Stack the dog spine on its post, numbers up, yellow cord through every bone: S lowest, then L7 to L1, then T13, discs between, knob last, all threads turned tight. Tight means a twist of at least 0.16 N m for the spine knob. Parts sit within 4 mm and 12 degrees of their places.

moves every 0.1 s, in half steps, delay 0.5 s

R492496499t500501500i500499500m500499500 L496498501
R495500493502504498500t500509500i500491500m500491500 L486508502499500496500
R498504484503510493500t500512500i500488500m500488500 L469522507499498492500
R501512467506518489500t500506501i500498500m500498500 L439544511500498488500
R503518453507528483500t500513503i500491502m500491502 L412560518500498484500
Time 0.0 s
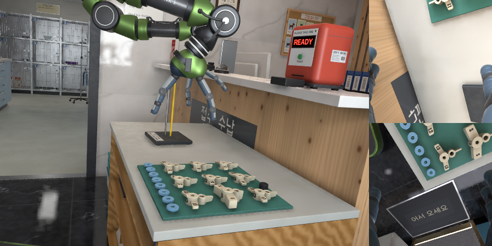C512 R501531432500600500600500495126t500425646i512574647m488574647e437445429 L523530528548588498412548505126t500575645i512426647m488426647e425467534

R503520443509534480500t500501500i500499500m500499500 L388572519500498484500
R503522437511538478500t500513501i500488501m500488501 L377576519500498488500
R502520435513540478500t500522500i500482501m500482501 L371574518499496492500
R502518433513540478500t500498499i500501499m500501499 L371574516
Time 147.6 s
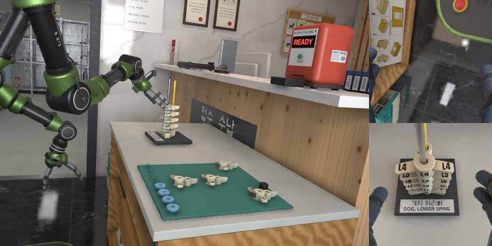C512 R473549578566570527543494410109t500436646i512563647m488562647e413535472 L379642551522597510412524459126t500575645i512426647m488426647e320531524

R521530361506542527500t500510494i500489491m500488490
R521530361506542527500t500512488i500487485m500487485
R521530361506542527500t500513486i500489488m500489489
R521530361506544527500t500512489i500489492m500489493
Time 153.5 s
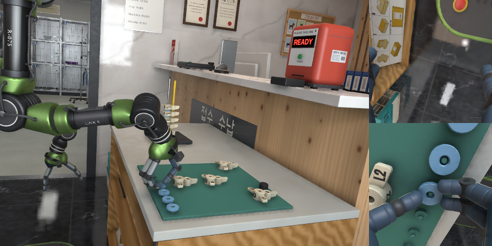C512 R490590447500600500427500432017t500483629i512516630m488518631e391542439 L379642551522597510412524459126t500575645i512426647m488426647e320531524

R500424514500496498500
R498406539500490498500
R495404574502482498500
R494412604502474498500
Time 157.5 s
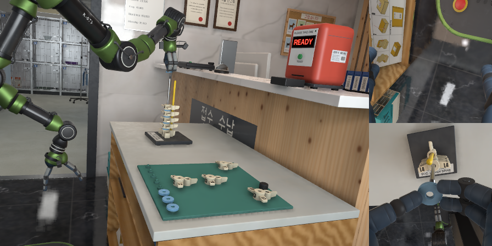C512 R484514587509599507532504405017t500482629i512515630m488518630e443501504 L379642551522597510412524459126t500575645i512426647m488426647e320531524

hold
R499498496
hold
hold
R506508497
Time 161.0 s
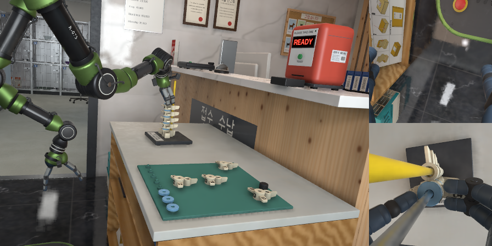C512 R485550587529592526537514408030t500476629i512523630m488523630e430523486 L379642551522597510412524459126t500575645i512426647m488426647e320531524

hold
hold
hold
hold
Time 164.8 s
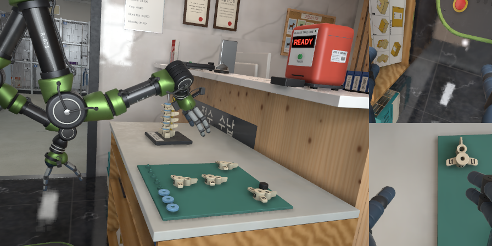C512 R518558508552582524540502408091t500445645i512554647m488553646e420539448 L379642551522597510412524459126t500575645i512426647m488426647e320531524

R575528379498500486500
R574530377498500486500
R574530377498500488500
R575532379498500490500
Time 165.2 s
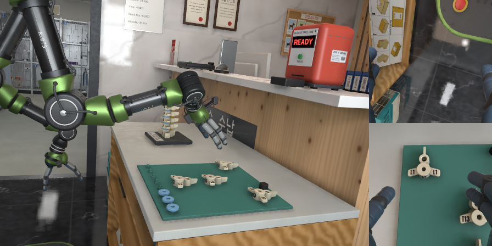C512 R531563489558578524540498408091t500445645i512554647m488553646e423539444 L379642551522597510412524459126t500575645i512426647m488426647e320531524

R573534382498502490500
R565534395
R552530415
R535522440
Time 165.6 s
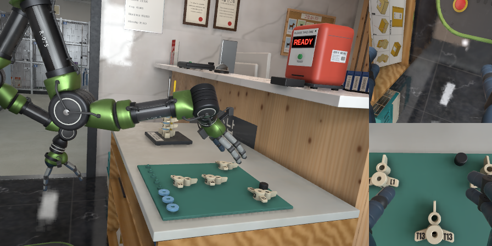C512 R544568469563574524540495409091t500445645i512554647m488553646e429537440 L379642551522597510412524459126t500575645i512426647m488426647e320531524

R520514460498500498500
R511508478
R504502489
hold
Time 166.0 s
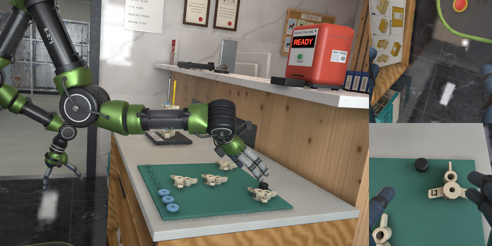C512 R554573453566571523540493408091t500445645i512554647m488553646e438533434 L379642551522597510412524459126t500575645i512426647m488426647e320531524

hold
hold
hold
hold
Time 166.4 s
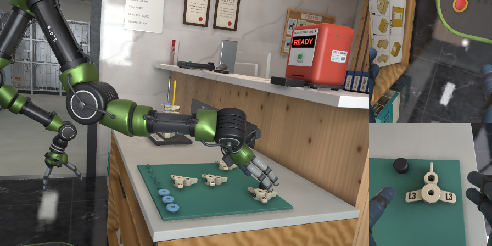C512 R559576445567571523540492409091t500445645i512554647m488553646e444530431 L379642551522597511412524459126t500575645i512426647m488426647e320531524

R498498502
R497498505
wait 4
R498516502
R498534502
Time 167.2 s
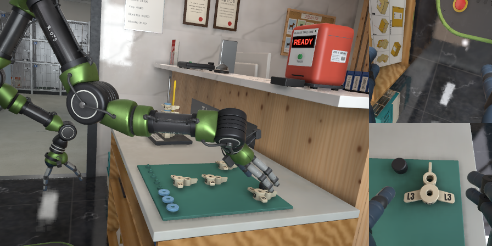C512 R560577444567571523539492408091t500445645i512554647m488553646e444530431 L379642551522597511412524459126t500575645i512426647m488426647e320531524

R498548502
R498548500
R498538500
R498528500
hold
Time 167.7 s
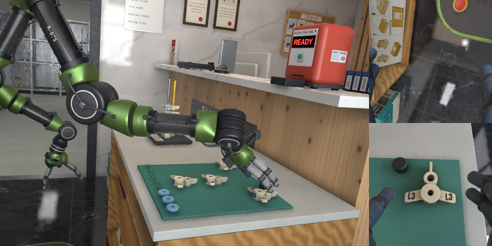C512 R559578445567571522539492408091t500445645i512554647m488553646e444530431 L379642551522597511412524459126t500575645i512426647m488426647e320531524

hold
hold
Rt500504500i500496500m500497500
Rt500507501i500494501m500493501
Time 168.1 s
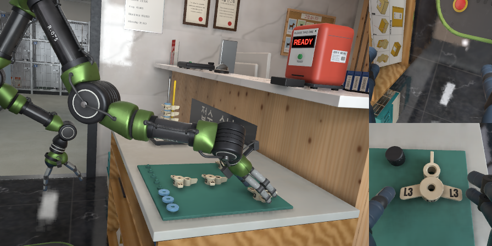C512 R559585445567571523540492409091t500445645i512554647m488553646e445530431 L379642551522597511412524459126t500575645i512426647m488426647e320531524

Rt500503500i500497500m500497500
R498498502t500509500i500493500m500493500
Rt500499500i500497500m500501500
R496498503t500505500i500497500m500495500
R497498505t500515499i500490500m500486500
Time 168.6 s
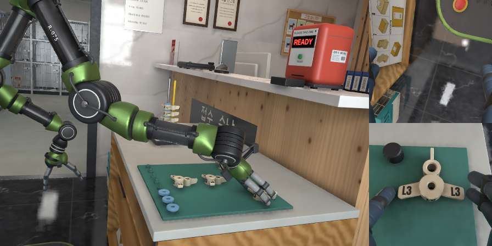C512 R559587445567571523539492408091t500445645i512553647m488553646e445530431 L379642551522597511412524459126t500575645i512426647m488426647e320531524

R495498507t500528496i500481498m500476498
R495498507t500529495i500480498m500474498
R495498507t500531493i500481496m500466495
R495500507t500529494i500486497m500460494
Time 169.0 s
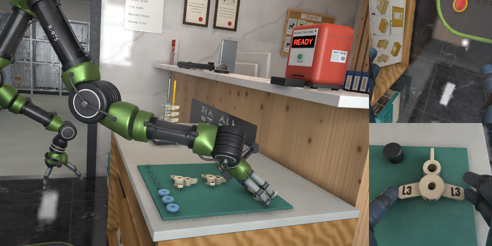C512 R559587445567571523539492408080t500451646i512547647m488549646e445530431 L379642551522597511412524459126t500575645i512426647m488426647e320531524

Rt500526495i500491498m500464496
Rt500522496i500495499m500467497
Rt500520497i500498500m500470498
R498498500t500527495i500492499m500458494
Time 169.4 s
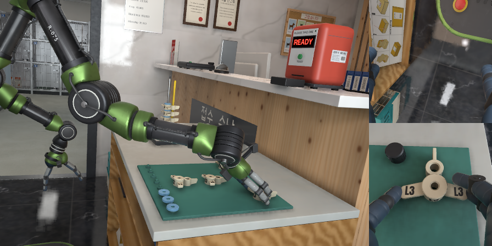C512 R559587446567571523539492408068t500457645i512532646m488552646e445530431 L379642551522597511412524459126t500575645i512426647m488426647e320531524

Rt500529494i500490498m500457493
hold
hold
R498484500
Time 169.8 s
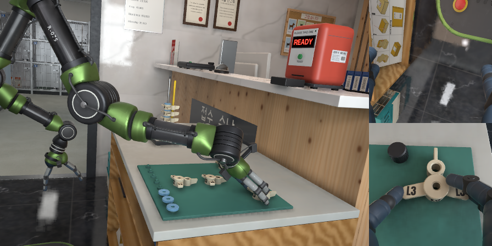C512 R559587447567571522539492409065t500458645i512527645m488553646e444530432 L379642551522597511412524459126t500575645i512426647m488426647e320531524

R496466503
R493436509
R485412522
R469404551
R452408580500498500500
R439418602
R432424613
